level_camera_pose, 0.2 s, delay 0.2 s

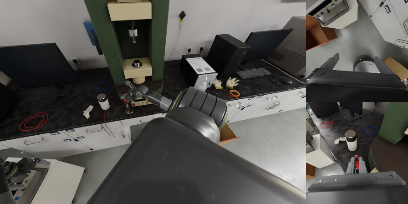R -223 588 528, -75 58 32, 39 0 92, 11. L -618 664 48, 0 100 0, 55 0 84, 110. Camera 786, 0 78 63, 100 0 0
R444647382425558532539500592011 L345666262500600500555500584110

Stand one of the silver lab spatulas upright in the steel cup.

R444647382425558532539499592027 L346666262500600500555500584110
